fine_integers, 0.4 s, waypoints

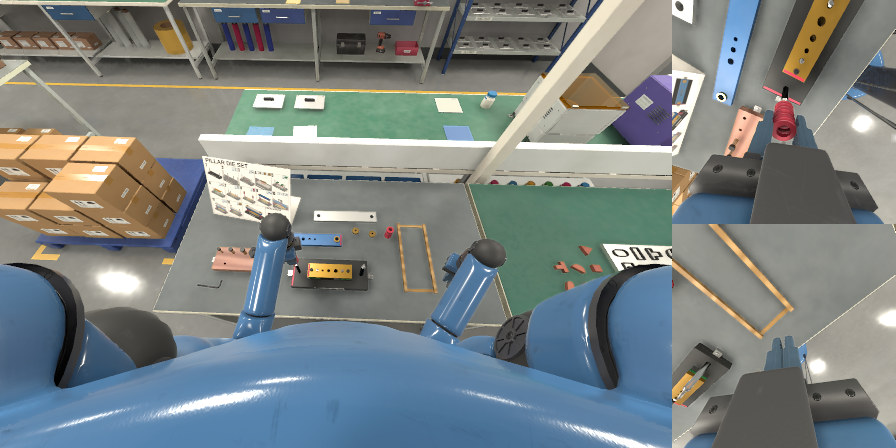R 317 -382 177, 1 0 -100, -57 -82 0, 5. L 385 153 202, 4 -1 -100, -97 -22 -4, 31. Base. Head 0 60. Camera 97 0 928, 50 0 -87, 0 -100 0
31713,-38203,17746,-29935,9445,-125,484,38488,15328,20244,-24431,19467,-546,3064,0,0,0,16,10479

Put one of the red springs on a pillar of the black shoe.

31708,-38190,17755,-29937,9446,-125,742,38605,15168,13409,-24550,19562,-27,0,3,4,1,22,10478
